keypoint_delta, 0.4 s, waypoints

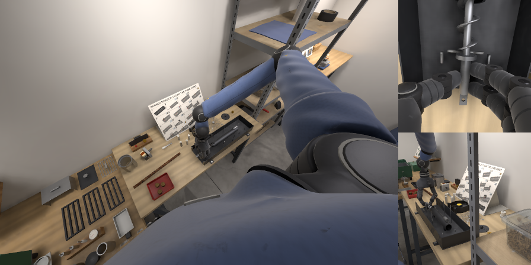R 16 843 418, 0 100 0, 60 0 -80, 8, tips 0 -15 176, 15 15 178, -15 15 177. Base. Head -24 55. Camera 1727, 0 82 57, 100 0 0

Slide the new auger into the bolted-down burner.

R530499522505501495495501507t500516493i500487495m500488495 B500500500
